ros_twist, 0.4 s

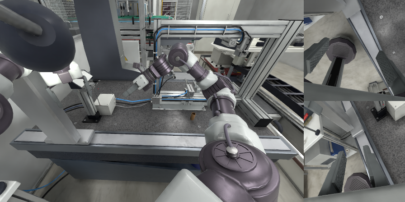R 541 -281 323, 46 64 -62, 55 -75 -36, 36. L 613 -88 360, 0 0 -100, 0 -100 0, 104. Camera 119 -63 649, 57 -53 -62, -68 -73 0

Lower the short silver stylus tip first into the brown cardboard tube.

right_twist: {linear: {x: 0.207, y: 0.091, z: 0.017}, angular: {x: -0.24, y: -0.01, z: 0.25}}
right_gripper: {position: 0.036}
left_twist: {linear: {x: 0.001, y: 0.002, z: 0.000}, angular: {x: 0.00, y: 0.00, z: 0.00}}
left_gripper: {position: 0.104}
